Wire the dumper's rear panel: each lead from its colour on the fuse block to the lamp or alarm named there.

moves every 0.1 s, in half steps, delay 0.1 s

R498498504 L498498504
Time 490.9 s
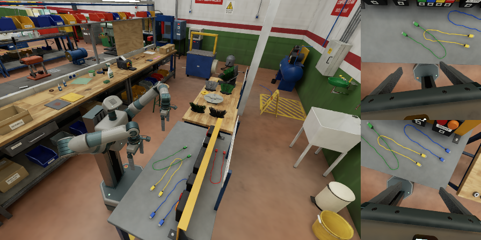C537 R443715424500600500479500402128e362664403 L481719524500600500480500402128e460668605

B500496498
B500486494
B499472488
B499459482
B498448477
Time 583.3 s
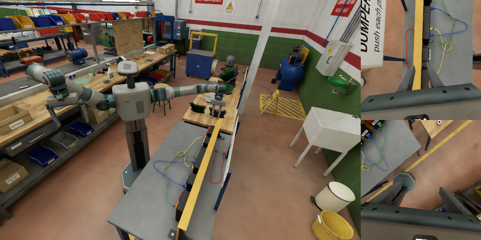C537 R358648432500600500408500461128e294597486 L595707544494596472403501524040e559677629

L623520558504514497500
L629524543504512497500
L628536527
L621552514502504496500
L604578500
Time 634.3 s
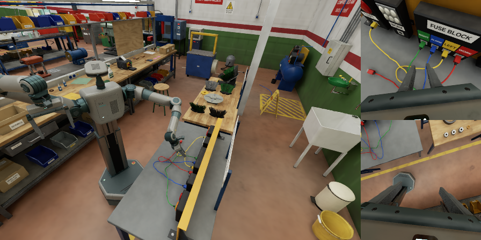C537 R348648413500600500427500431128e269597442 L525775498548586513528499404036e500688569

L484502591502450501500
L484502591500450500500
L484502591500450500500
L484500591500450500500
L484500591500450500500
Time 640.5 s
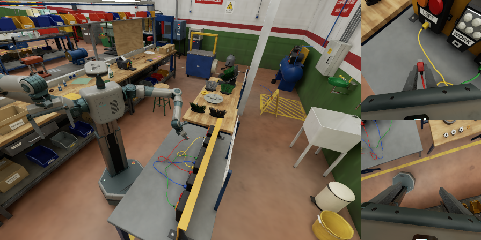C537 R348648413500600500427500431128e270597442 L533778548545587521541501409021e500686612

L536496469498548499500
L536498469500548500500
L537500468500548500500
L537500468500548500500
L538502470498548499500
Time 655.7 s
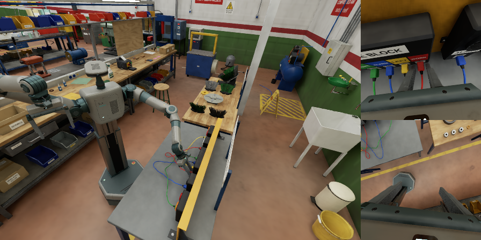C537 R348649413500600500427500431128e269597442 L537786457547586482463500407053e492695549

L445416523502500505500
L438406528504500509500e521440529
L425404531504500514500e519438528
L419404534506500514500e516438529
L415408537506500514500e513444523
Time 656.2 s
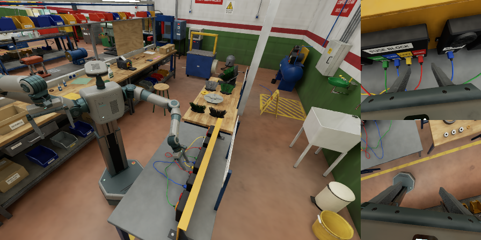C537 R348648413500600500427500431128e269597442 L524766463542589483463500407070e497683557

L412410538508500515500
L418414536506500514500
L424422532506500514500
L437436526
L451450520503500506500
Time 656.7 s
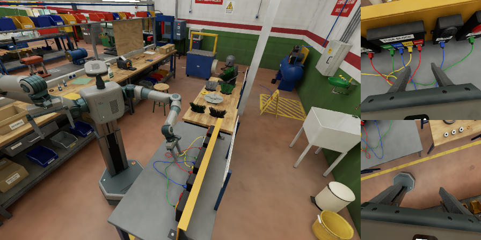C537 R348648413500600500427500431128e269597442 L509751469534593486463500407070e499673562

L467468515
hold
hold
hold
hold
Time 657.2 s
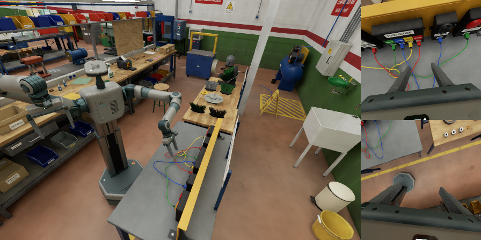C537 R348649413500600500427500431128e269597442 L503746471532594487463500407070e499671562

hold
hold
L498498504
hold
hold
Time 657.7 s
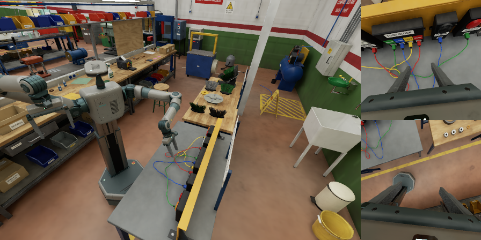C537 R348648413500600500427500431128e269597442 L503746471532594487463500407070e499671562

hold
hold
hold
hold
hold
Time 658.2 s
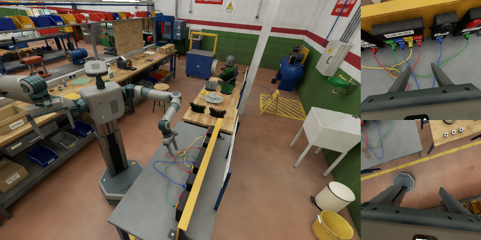C537 R348648413500600500427500431128e269597442 L503746471532594487463500407070e499671562

done
